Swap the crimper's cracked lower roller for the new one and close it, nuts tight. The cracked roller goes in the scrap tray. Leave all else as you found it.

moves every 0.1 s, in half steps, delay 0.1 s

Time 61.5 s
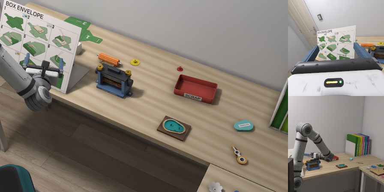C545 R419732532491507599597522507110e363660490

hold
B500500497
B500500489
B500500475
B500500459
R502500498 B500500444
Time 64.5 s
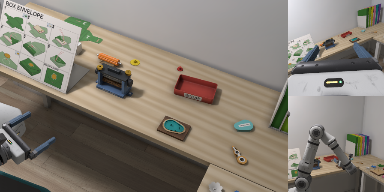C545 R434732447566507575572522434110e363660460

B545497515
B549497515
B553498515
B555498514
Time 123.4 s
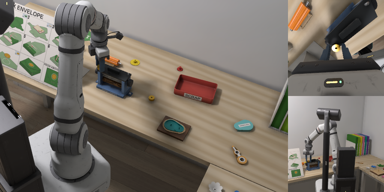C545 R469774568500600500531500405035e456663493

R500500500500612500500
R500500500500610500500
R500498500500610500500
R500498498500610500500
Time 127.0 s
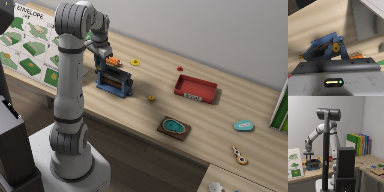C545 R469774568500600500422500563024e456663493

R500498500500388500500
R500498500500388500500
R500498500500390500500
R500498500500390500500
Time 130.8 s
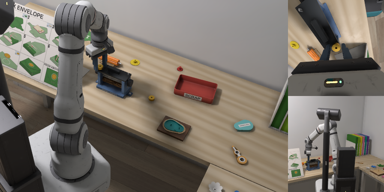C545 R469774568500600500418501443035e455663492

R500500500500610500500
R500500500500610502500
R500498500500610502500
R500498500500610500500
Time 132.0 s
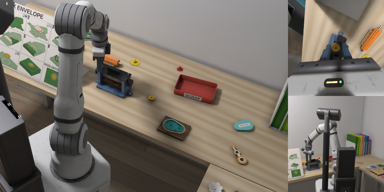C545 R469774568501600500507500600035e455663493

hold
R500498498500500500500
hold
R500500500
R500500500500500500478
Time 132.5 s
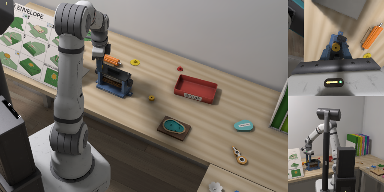C545 R469774568501600500509500600035e455663492

hold
R500500500
hold
hold
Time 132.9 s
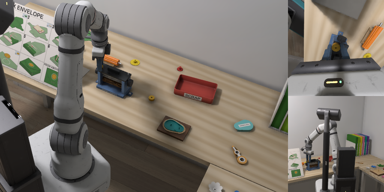C545 R469774568501600500509500600026e455663493

hold
R500500500500476500500
R500500500500434500500
R500500500500402500500
R500500500500392500500
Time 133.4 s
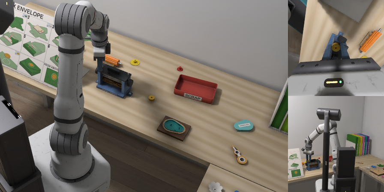C545 R469774568501600500489500599026e455663492

R500500500500390500500
R500500500500390500500
R500500500500390500500
R500500500500390500500
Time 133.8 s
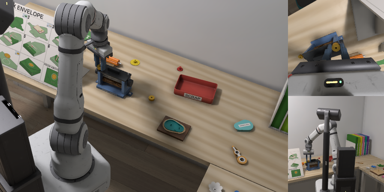C545 R469774568500600500422500563026e455663492

R500500500500390500500
R500500500500388500500
R500500500500388500500
R500500500500390500500
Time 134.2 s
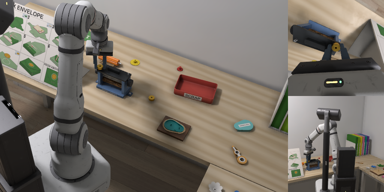C545 R469774568500600500401500489026e455663492

R502500500500390500500
R502500500500390500500
R502500500500390500500
R502500500500390500500
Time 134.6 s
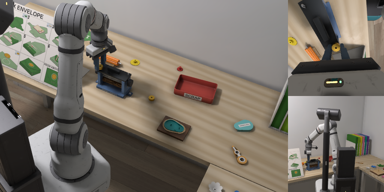C545 R468774568500600500438500422026e455663492

R502500500500388500500
R502502500500388500500
R502502500500390500500
R502502500500390500500
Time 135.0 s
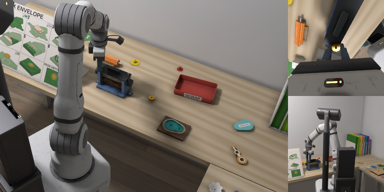C545 R468773568500600500512500401026e455663492

R502502502500390500500
R502502502500390500500
R502502502500412500500
R502502502502454500500
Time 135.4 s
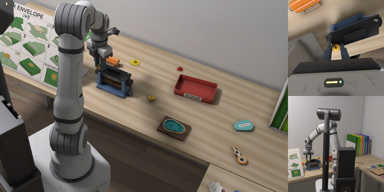C545 R468773568500600500578500438026e456663493

hold
hold
R500500500500500500500
hold
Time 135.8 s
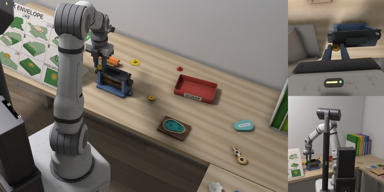C545 R469773568500600500589500455026e456663492

hold
hold
R500500500500500500510
R500500500500500500509
hold
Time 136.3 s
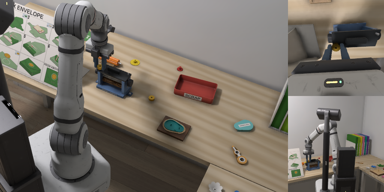C545 R469773568500600500590500455030e455663492

hold
R500500500500504500500
R500500500500536500500
R500500502500578500500
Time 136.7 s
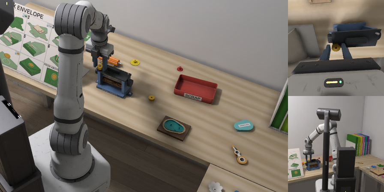C545 R469774568500600500588500453035e455663492

R500500502500604500500
R500500500500610500500
R500500500500610500500
R500500500500610500500
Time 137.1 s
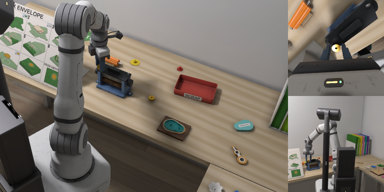C545 R469774568500600500535500406035e455663492

R500500500500610500500
R500500500500610500500
R500500500500610500500
R500500500500610500500
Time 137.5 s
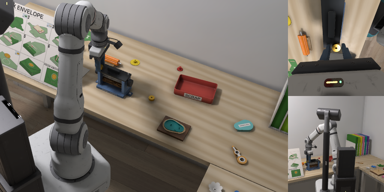C545 R469774568500600500458501409035e455663492

R500500500500610500500
R500500498500610502500
R500500500500612502500
R500498500498612500500
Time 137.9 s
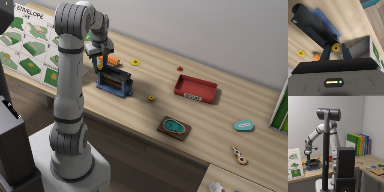C545 R469774568500600501406500465035e455663492

R500498500498610500500
R500500500500610500500
R500500500500610500500
R500500500500610500500
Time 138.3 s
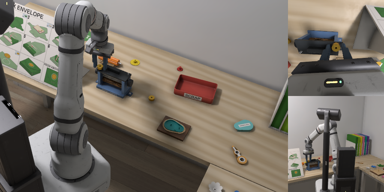C545 R469774568500600500409500542035e456663493

R500500500500610500500
R500500498500610500500
R500500500500610500500
R500500500500608500500
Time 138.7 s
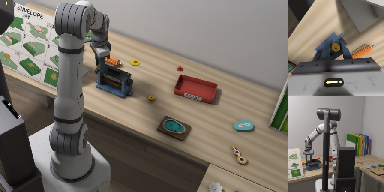C545 R469774568500600500466500594035e455663493

R500500500500576500500
R500498500500534500500
hold
R500500500
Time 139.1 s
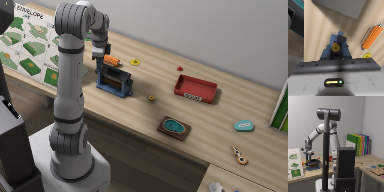C545 R469774568500600500509500600035e455663493

R500500500500498500478
hold
hold
hold
R500500500500498500500
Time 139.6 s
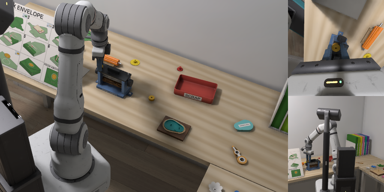C545 R469774568500600500509500600025e455663493

R500500500500466500500
R500500500500422500500
R500500500500396500500
R500500500500390500500
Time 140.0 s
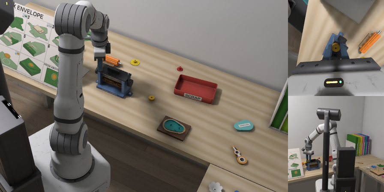C545 R469774568500600500483500599024e455663493

R500500500500390500500
R500500500500390500500
R500500500500390500500
R500500500500390500500
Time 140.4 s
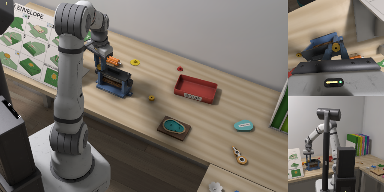C545 R469774568501600500419501558024e455663492

R500500500500390500500
R500500500500390500500
R500500500500388500500
R500500500500388500500
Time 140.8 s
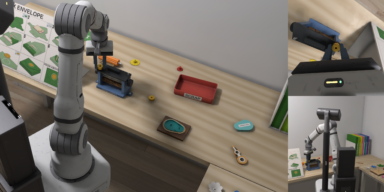C545 R469774568501600500401501484024e455663492

R500500500500390500500
R500500500500390500500
R500500500500390500500
R500500500500390500500
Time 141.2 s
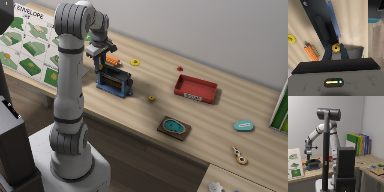C545 R469774568500600500442500418024e455663492

R500500500500390500500
R500500500500388500500
R500500500500388500500
R500500500500390500500
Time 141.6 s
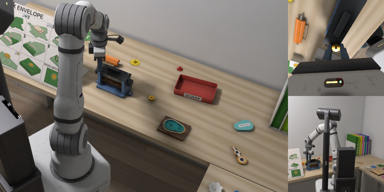C545 R468773568500600500517500402024e455663492

R500500500500390500500
R500500500500392500500
R500500500500424500500
hold
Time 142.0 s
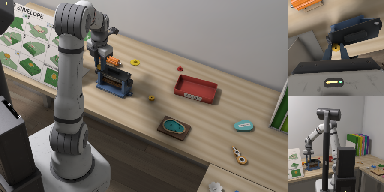C545 R469773568500600500582500442024e455663492

R500500500500494500500
hold
R500500500500500500511
hold
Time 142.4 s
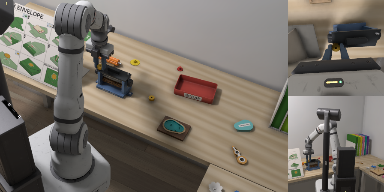C545 R469773568500600500589500455024e455663492

hold
hold
R500498500500502500500
R500498500500534500500
R500500500500578500500
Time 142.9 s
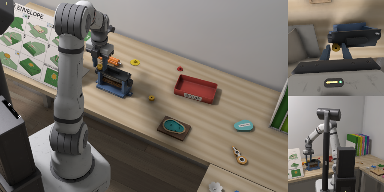C545 R469773568500600500589500454035e455663492

R500500500500604500500
R500500500500610500500
R500500500500610500500
R500500500500610500500
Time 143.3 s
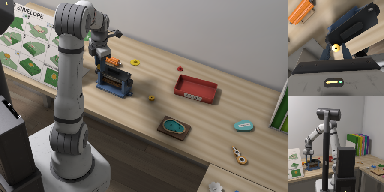C545 R469773568500600500544500410035e455663492

R500500500500610500500
R500500500500610500500
R500500500500610500500
R500500500500610500500
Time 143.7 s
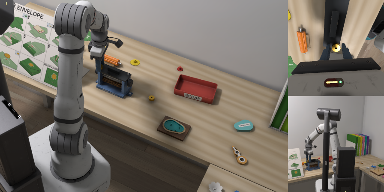C545 R469773568500600500467501405035e455663492

R500498500500610500500
R500498500500610502500
R500500500500610502500
R500500500498612500500
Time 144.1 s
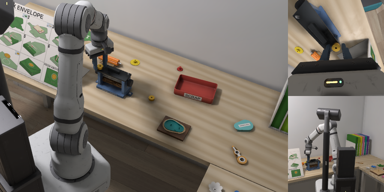C545 R469773568500600501410501456035e455663492

R500500500498612500500
R500500500500610500500
R500500498500610500500
R500500500500610500500
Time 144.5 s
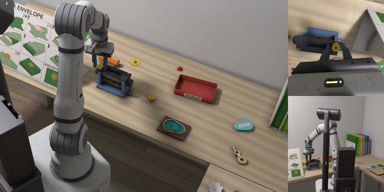C545 R469773568500600500406500533035e455663492

R500500500500610500500
R500500500500610500500
R500498500500610500500
R500498500500608500500
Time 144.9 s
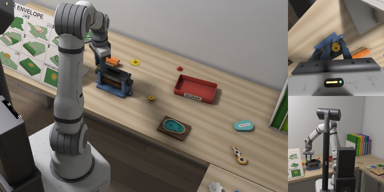C545 R469774568500600500457500590035e455663492

R500500500500576500500
R500500500500534500500
hold
hold
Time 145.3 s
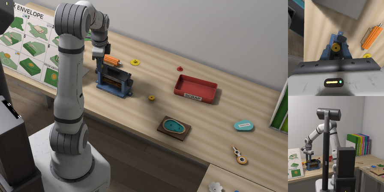C545 R469773568500600500509500600035e455663492

R500500500500498500478
hold
hold
hold
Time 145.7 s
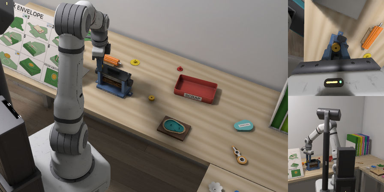C545 R469773568500600500509500600027e455663493

R500500500500498500500
R500500500502466500500
R500498500502422500500
R500498500500396500500
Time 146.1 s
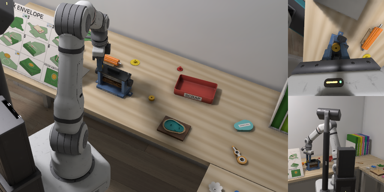C545 R469773568500600500500500600026e455663492

R500498500500390500500
R500498500500390500500
R500498500500390500500
R500498500500390500500
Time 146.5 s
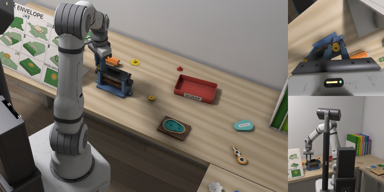C545 R469773568500600500431500573026e455663492

R500498500500390500500
R500498500500390500500
R500498500500390500500
R500498500500388500500
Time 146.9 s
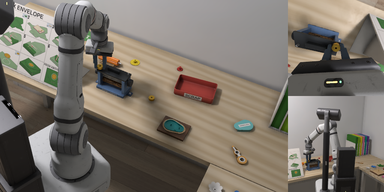C545 R469773568500600500400500503026e455663492

R500498500500388500500
R500498500500390500500
R500498500500390500500
R500498500500390500500
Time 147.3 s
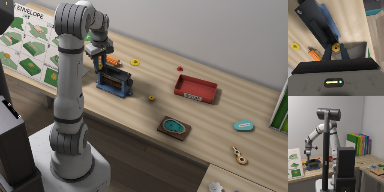C545 R469773568500600500428500431026e455663492

R500498500500390500500
R500498500500390500500
R500496500500388500500
R500494500500388500500
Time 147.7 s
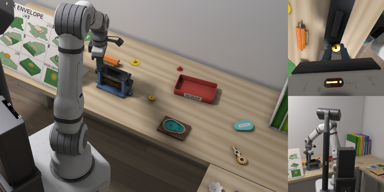C545 R468773568500600500497500400026e455663492

R500494500500390500500
R500494500500390500500
R500496500500392500500
R500496500500424500500
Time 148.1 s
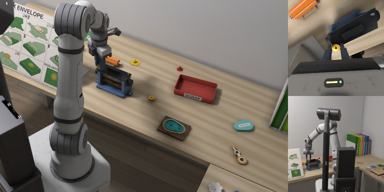C545 R469772568500600500569500428026e455663492

R500498500
hold
R500500500500500500500
hold
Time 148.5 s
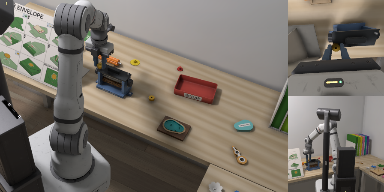C545 R469772568500600500589499455026e455663492

hold
R500486500
R502470500
R514466508500506500500
R531474517500514500500
R557490532500540502500
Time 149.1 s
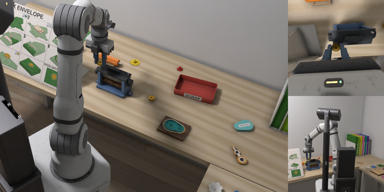C545 R469767569501600500589500454026e455662490

R579504543500572500500
R585516546500598500500
R579522545500610500500
R570526540500614500500
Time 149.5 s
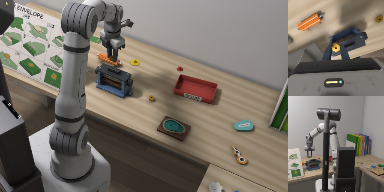C545 R484768576500600500559500419026e461665498

R566528537500616498500
R561532534500616498500
R561534532500618498500
R561544534500618500500
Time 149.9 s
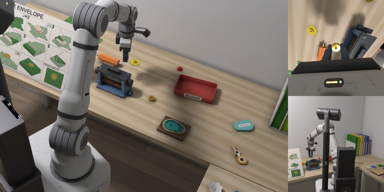C545 R497773584500600500481500402026e468672508

R561552536500616500500
R554566531500602500500
R545576524500584500500
R529572517502556500500
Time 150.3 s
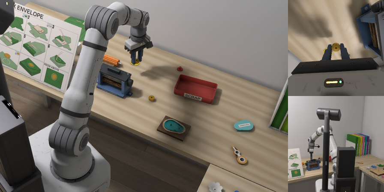C545 R510784591500600500416500446026e476680518

R516556509502530498500
R504538501
R500526498500502500500
R500514500
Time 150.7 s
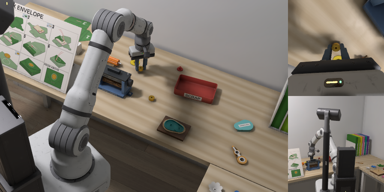C545 R514797594500600500405500470026e480687524

hold
hold
hold
R500500498500500500510
R500500498500500500508
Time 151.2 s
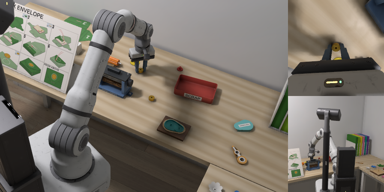C545 R514799594500600500405500470026e481688524

hold
hold
R498492500
R498474500
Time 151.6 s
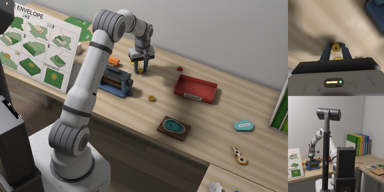C545 R514799593500600500405500470034e481688524

R498450498501512504500
R493426495504534511500
R486412490506560519500
R477416484505582528500
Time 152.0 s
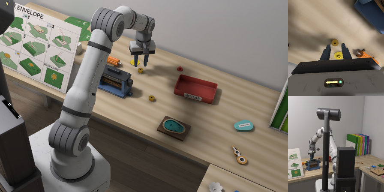C545 R513787593495600502401495486034e480684520

R470428479502594534500
R467440473497598539500
R464448470493598542500
R459458467488596545500
